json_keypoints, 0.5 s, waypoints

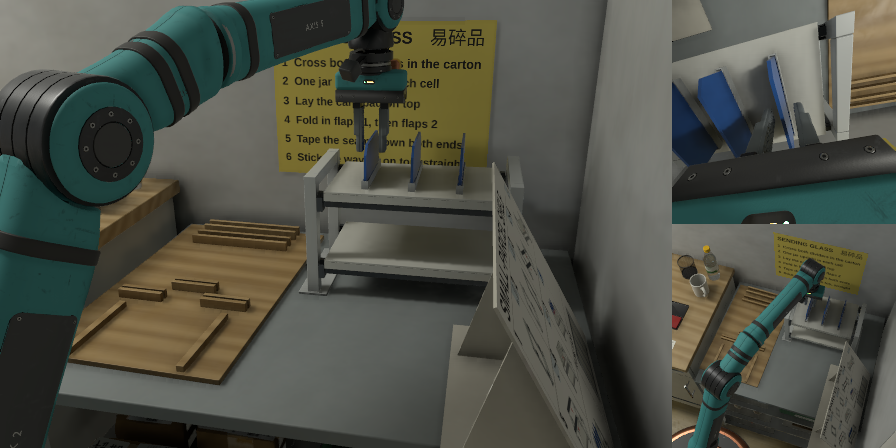R 870 68 245, 0 -1 -100, -46 89 0, 27. Base. Camera 33 -552 509, 71 60 -36, 64 -77 -2
{"arm": {"points": [869.8, 68.3, 364.7, 880.5, 46.8, 244.9, 859.0, 88.4, 244.6]}, "base": [0.0, 0.0, 0.000]}

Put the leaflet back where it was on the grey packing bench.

{"arm": {"points": [816.7, 22.3, 408.2, 844.6, -13.9, 292.1, 812.6, 46.1, 285.8]}, "base": [-0.2, 0.1, 0.000]}
